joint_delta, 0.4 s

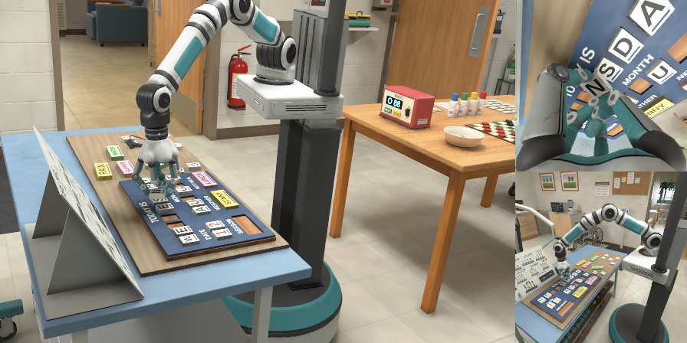R joints -40 54 76 7 51 -129, 534 435 79, -7 6 -100, -96 25 9, 35, tips 0 -36 146, -20 7 93, 12 17 148, -11 17 148, 13 4 122. Torso joints 698. Base. Camera 769 1767 684, -33 -87 -37, -94 33 7

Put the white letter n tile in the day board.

R453547419507528340485t500510496i500500500m497492496r503493497l501501499 B500500500
